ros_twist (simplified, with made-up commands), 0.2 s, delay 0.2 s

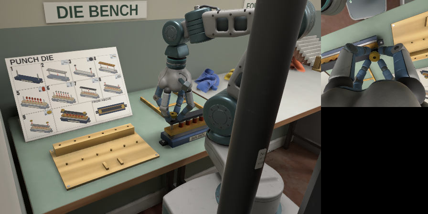R 391 53 110, 1 0 -100, 80 60 1, 34, tips 0 -27 157, 27 0 158, 0 27 157, -27 0 158. Base. Camera -296 411 514, 81 -37 -44, -40 -92 4

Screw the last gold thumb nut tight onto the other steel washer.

twist: {linear: {x: 0.000, y: 0.000, z: 0.000}, angular: {x: 0.00, y: 0.00, z: 2.09}}
gripper: {position: 0.035}
thumb: {thumb_x: 0.000, thumb_y: 0.000, thumb_z: 0.000}
index: {index_x: 0.000, index_y: 0.000, index_z: 0.000}
middle: {middle_x: 0.000, middle_y: 0.000, middle_z: 0.000}
ring: {ring_x: 0.000, ring_y: 0.000, ring_z: 0.000}
cmd_vel: {linear: {x: 0.000, y: 0.000}, angular: {z: 0.00}}
